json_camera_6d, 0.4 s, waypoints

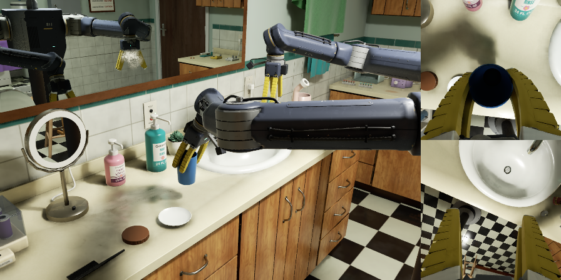R 239 -151 1460, -1 93 37, 37 -34 87, 110. L -81 78 1253, -36 76 53, 52 -31 80, 60. Camera 668, 1 -93 -37
{"right": {"position": [0.239, -0.151, 1.460], "rotation": [-0.930, -0.146, 0.338, 0.368, -0.341, 0.865], "gripper": 0.110}, "left": {"position": [-0.081, 0.078, 1.253], "rotation": [-0.777, -0.564, 0.280, 0.515, -0.313, 0.798], "gripper": 0.060}}

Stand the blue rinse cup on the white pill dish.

{"right": {"position": [0.239, -0.151, 1.460], "rotation": [-0.930, -0.145, 0.338, 0.368, -0.341, 0.865], "gripper": 0.110}, "left": {"position": [-0.101, 0.126, 1.171], "rotation": [-0.780, -0.558, 0.284, 0.515, -0.314, 0.798], "gripper": 0.040}}
